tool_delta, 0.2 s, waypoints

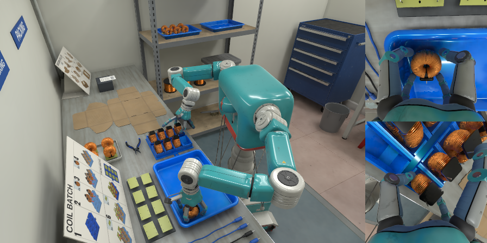R -42 758 992, -35 93 -15, -41 0 91, 55, tips 0 -36 123, 95 0 108, 0 33 123, -97 0 107. L 15 779 503, 1 100 0, -93 1 36, 69, tips 0 41 123, 41 0 123, 0 -42 123, -41 0 123. Base. Camera 1604, -1 58 81, 100 2 0

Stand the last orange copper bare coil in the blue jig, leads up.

R500500499500500500485t500524491i503500497m500467485r499500499 L500500500500500500492t500495500i495500500m500505500r505500500 B500500500
